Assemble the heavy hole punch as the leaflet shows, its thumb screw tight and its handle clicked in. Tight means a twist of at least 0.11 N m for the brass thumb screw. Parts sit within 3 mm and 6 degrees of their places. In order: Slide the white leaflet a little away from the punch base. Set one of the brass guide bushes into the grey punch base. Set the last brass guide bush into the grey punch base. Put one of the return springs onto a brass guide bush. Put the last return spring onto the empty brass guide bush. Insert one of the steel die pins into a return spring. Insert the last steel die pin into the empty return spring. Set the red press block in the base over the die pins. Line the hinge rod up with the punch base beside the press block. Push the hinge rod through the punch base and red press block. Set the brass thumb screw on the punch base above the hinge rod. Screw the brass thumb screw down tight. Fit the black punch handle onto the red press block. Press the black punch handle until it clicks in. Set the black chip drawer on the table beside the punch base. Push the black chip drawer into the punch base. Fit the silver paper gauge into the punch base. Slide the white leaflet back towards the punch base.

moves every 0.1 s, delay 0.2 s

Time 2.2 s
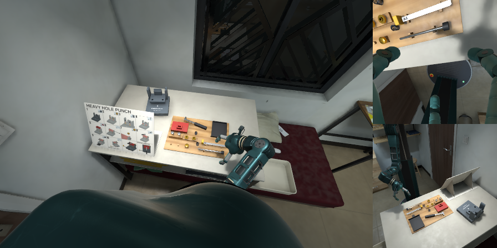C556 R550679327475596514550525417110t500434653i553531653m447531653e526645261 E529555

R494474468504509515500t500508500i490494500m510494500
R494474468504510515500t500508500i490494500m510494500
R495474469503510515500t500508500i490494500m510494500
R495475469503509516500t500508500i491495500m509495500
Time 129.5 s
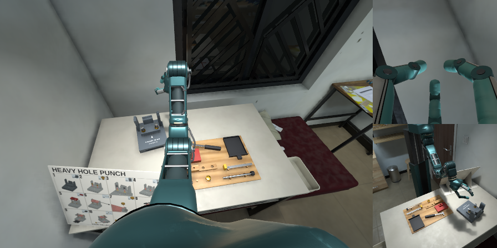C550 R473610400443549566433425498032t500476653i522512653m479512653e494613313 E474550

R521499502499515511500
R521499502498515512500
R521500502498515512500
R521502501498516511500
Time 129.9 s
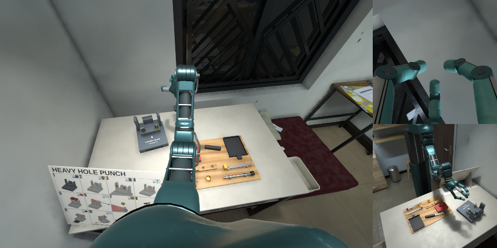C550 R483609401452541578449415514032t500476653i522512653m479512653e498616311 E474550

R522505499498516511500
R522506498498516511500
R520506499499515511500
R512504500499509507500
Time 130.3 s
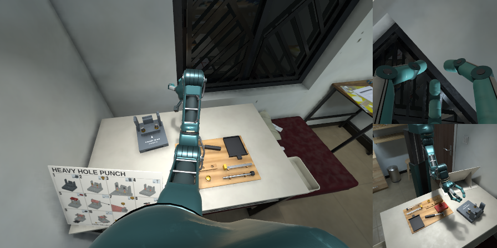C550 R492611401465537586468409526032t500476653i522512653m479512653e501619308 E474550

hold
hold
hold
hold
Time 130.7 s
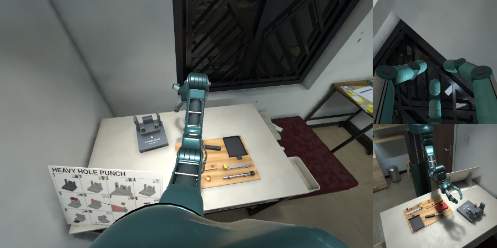C550 R496612401470535589476407529032t500476653i522512653m479512653e502620307 E474550

R509503499499507505500
R518506498499513509500
R522508497498516511500
R521508497498516511500
R520511496497516512500
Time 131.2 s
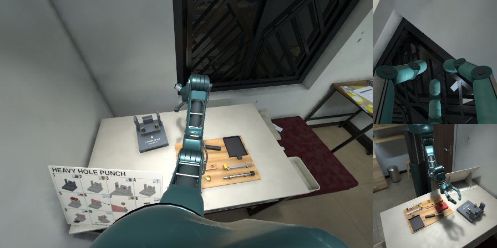C550 R501614401478534591488406532032t500476653i522512653m479512653e504622305 E474550

R519513495497516512500
R519513494498515511500
R519514493498515511500
R519514493497516511500
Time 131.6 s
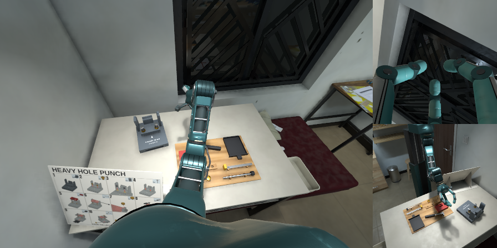C550 R509618399494536593512408536032t500476653i522512653m479512653e506625302 E474550

R518514493497516511500
R517515493497516511500
R516515492497515511500
R513517490496515511500
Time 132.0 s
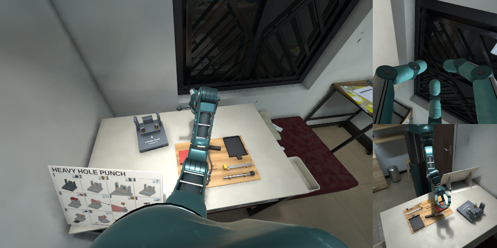C550 R518624396510539591535413534032t500476653i522512653m479512653e507628299 E474550

R512517489496516511500
R511518488497516511500
R511518487497515512500
R511518487496515512500
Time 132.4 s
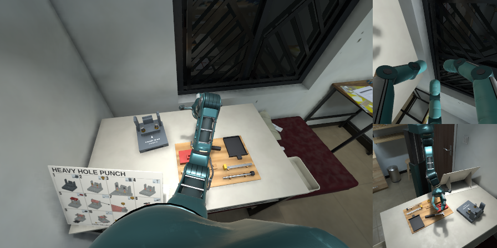C550 R524632391523547585556422527032t500476653i522512653m479512653e507631295 E474550

R511518488496516511500
R509518488496516511500
R507519487496515511500
R504519485496515511500
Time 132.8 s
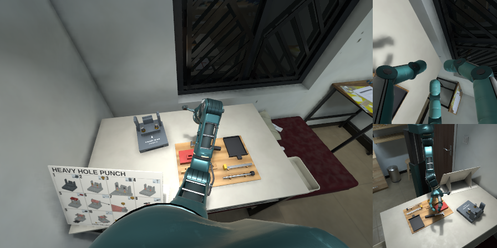C550 R529640386533556576574434516032t500476653i522512653m479512653e508633292 E474550

R502518484496515511500
R501518484495515511500
R500518484495515512500
R500518484495515512500
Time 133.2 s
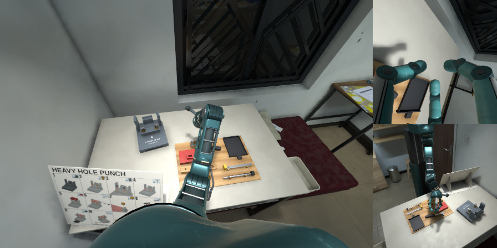C550 R531648379539566564586448502032t500476653i522512653m479512653e507636288 E474550

R500518484496515511500
R498518484495515511500
R495517484495515511500
R492515484495515511500
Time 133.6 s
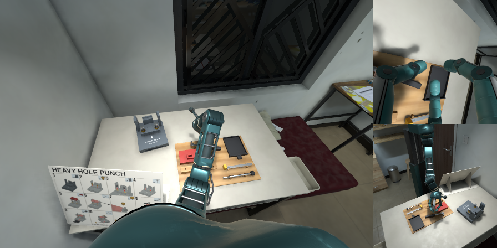C550 R531656372540577550592463484032t500476653i522512653m479512653e507638285 E474550

R490514483495515511500
R489514483494515512500
R489513483494515512500
R488513483495514511500
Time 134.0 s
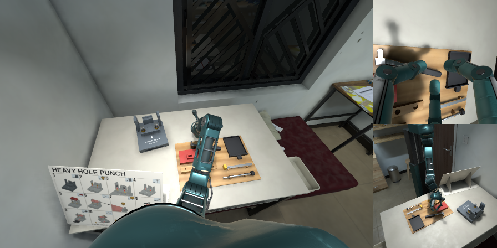C550 R527663364535587535591477466032t500476653i522512653m479512653e506640282 E474550

R487513483495514511500
R485511484494515512500
R483508484493515512500
R481506484494514512500
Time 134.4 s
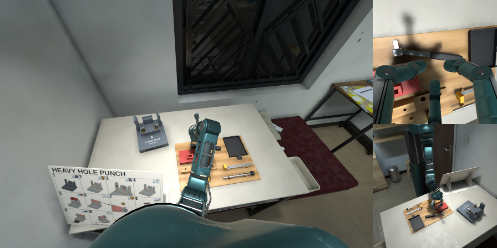C550 R521669357526594521585488448032t500476653i522512653m479512653e504642278 E474550

R479505485494514512500
R478505485493514511500
R479504485493513511500
R483503487495511509500
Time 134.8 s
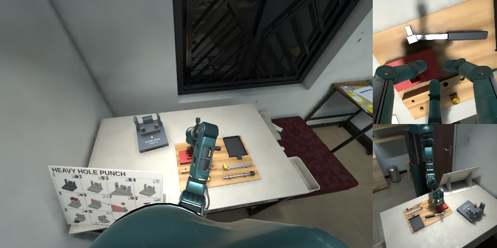C550 R513672350512599508573497432032t500476653i522512653m479512653e503644276 E474550

R488503490496509507500
R493502495498505504500
hold
hold
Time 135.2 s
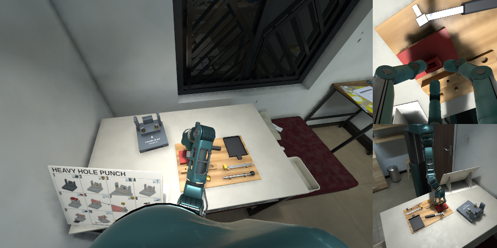C550 R506673345500600500562500422032t500476653i522512653m479512653e502645273 E474550

hold
R500504500t500494500i504502500m495503500
R500508500t500493500i506503500m494504500
R500510500t500494500
R500510500
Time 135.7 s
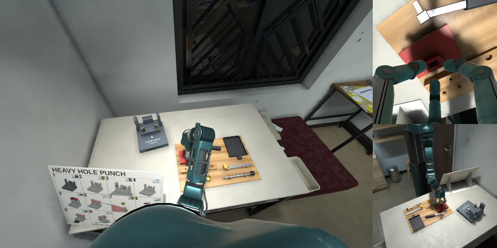C550 R505674345500600500562500422037t500473653i523513653m477513653e501645273 E474550

R500511499
R500512499499500500500
R501513500
R500513501
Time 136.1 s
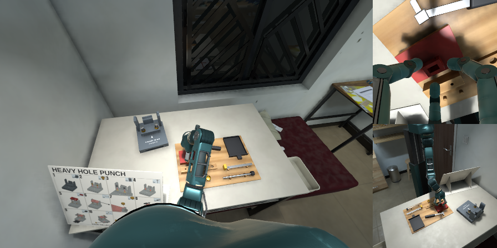C550 R505679344500600500562500422046t500469653i527516653m473516653e501646271 E474550

R500508500
hold
hold
Rt500503500i497498500m503498500
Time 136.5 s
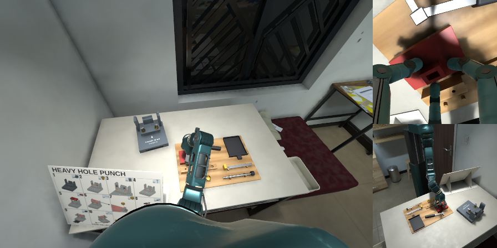C550 R505683345500600499562499422046t500469653i527516653m473516653e501646270 E474550

Rt500505500i495497500m505497500
Rt500505500
Rt500505500i495497500m505497500
Rt500505500i495497500m505497500
Rt500505500i495497500m505497500
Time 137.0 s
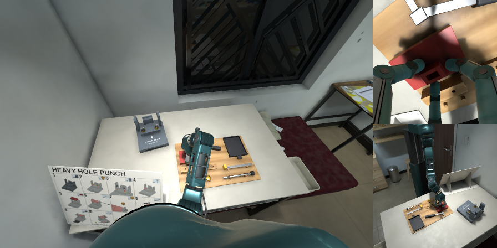C550 R505683345500600499562500422036t500474653i523513653m477513653e501646270 E474550

Rt500505500i495497500m505497500
Rt500500499i495497500m501499500
Rt500505498i493496497m507496497
Rt500515493i482490489m519489489
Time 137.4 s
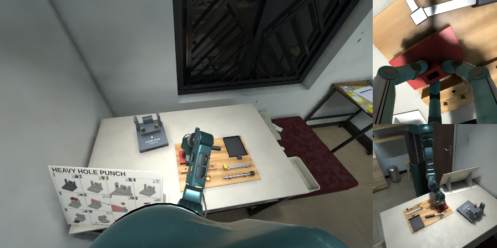C550 R506683345500600499562500422027t500477653i518510654m481511653e501646270 E474550

Rt500523488i473484481m528484481
Rt500518491i479488486m523487486
Ri480488487
Rt500518492m523486486
Rt500518491i479488486m524486485
Rt500519491
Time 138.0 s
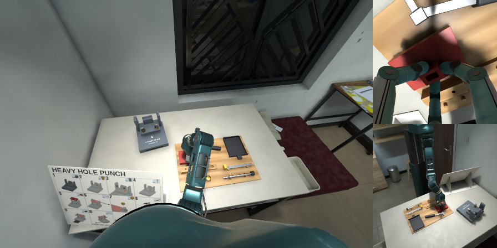C550 R505683344500600499562500422022t500480652i515509652m483510652e501646270 E474550

Ri478487485m525485484
Rt500520490m525485484
Ri477487485m526484483
Rt500521489i476486484m526484482
R500498500m527484482
Ri475486483m527483481
Rt500522489m527483481
Rt500523488i475485482m528483480
Ri474485482m528482480
R499492500t500524487i473485481m529482479
R499481500m530481479
R500472501m530481478
R500466502499500500500i477487484m530481478
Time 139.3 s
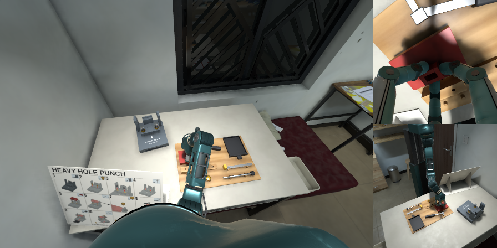C550 R505680344500600499562499422020t500480652i513507650m483510652e501646271 E474550

R499463509495500501500m530481478
R498461522491500502500m529480478
R497461534490500502500m529480478
R496463542493499501500m529480478
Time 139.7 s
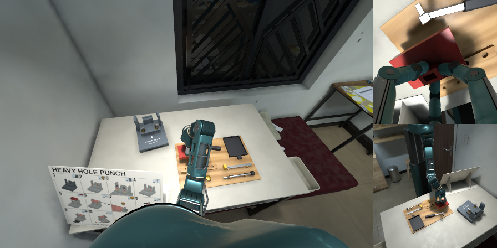C550 R505665349499600493562495422020t500480652i513507650m483510652e503640284 E474550

R493467544496498500500m529480478
R488468544498498500500m529480478
R481470542500498500500m529479478
R474473541501498500500t499525486m529479477
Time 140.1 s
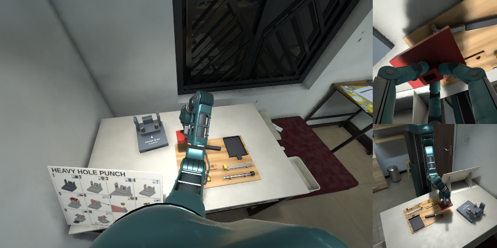C550 R502651366498599484564489424020t500480652i513507650m483510652e504622304 E474550

R466479537503497499500t499525486m529479477
R459485532504497499500t499525486m529479477
R453491525505496500500t499525486m528479477
R449495521505496500500t499525486i478487484m528478477
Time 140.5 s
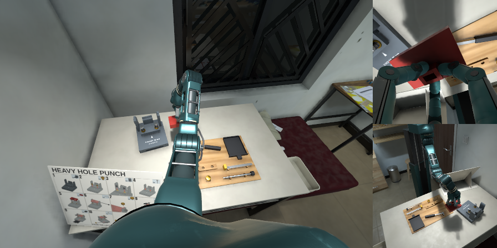C550 R489643382500599486567489426020t500480652i513507650m483510652e497607316 E474550

R448500516505497500500t499525486m528478477
R446505510506497500500t499525486i478487485m528478477
R447510504506497501500t499525486m528478477
R448513500506497501500t499525486m528478477
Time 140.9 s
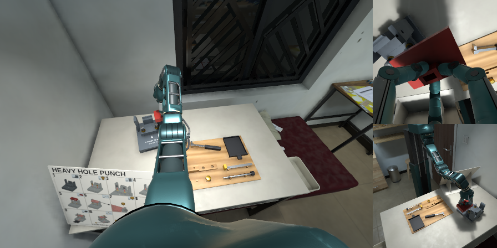C550 R467643390501600492570494429019t500480652i513507650m483510652e485601318 E474550

R454513498505497501500t499525486i479487485m528478477
R463510498504497501500t499525486m528478477
R477505499t499525486i479488486m529477477
R491501500t499525486m529477477
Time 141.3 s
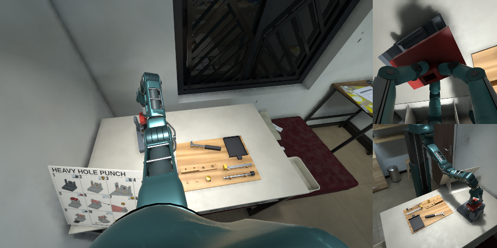C550 R447649390500600498573499432020t500480652i513507650m483510652e476603316 E474550

R499498500t499526485m529477476
Rt499526485m529477476
R500498499501500500500t499526485i480488486m529477476
Rt499526485i480488487m529477476
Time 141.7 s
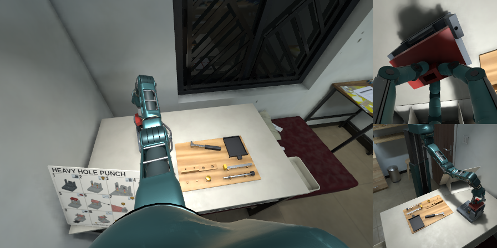C550 R445650390500600499574499432019t500480652i513507650m483510652e474603316 E474550

Rt499526485m529477476
R501499500500500502500t499526485i480488487m529476476
R503500500500500503500t499526485i480488487m529476476
R504501500500500504500t499526485i481488487m529476476
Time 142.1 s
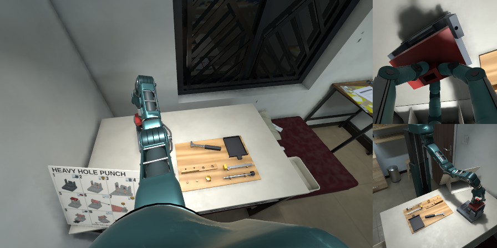C550 R445650390499600500574500432020t500480652i513507651m483510652e474604315 E474550

R503502500501500505500t499526485m528476476
R502502500501500506500t499526485i481489488m528476476
R502501500500500505500t499526485m528476476
R502503500500500503500t499526485m528476476
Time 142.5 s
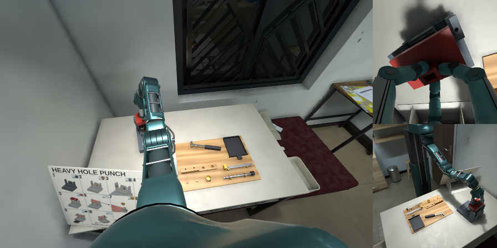C550 R445651390493600500573506432020t500480652i513507651m483510652e477606315 E474550

R502507499500500502500t499526485m528476476
R501510499t499526485m528476476
R500510499t499526485i482489489m528476476
R499510499t499526485m528476476
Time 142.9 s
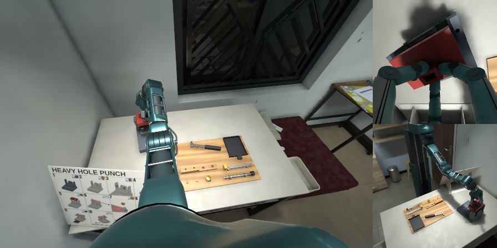C550 R446655390489599500573508432020t500480652i513507651m483510652e478607314 E474550

R500510500t499526485i482489489m528475476
R500507500t499526485i482489489m528475476
Rt499526485i482489489m528475476
Rt499526485i483489489m528475476
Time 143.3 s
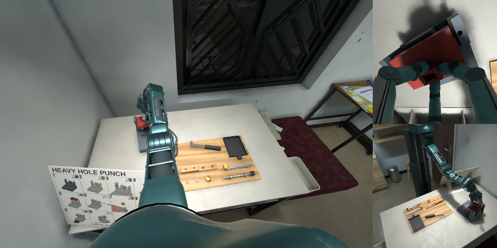C550 R446659391489599500573508432020t500480652i513508651m483510652e478608314 E474550

Rt499526485m528475476
Rt499526485m528475476
Rt499526485i483490490m527475476
Rt499526485m527475476
R501499499t499526485m528475476
Rt499526485i484490490m528475476
Rt499526485m527475476
Rt498526485m527475476
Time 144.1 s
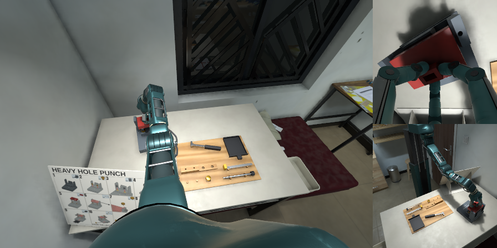C550 R446659390490599500573508432020t500480652i513508651m483510652e478608314 E474550

Rt498526485i484490491m527475476
R500501500t499520490i488493494m524483484
R500500499t500507497i496497498m508492496
Rt500499500i501500500m499500500
Rt500499500
Rt500499500i501501500m499501500
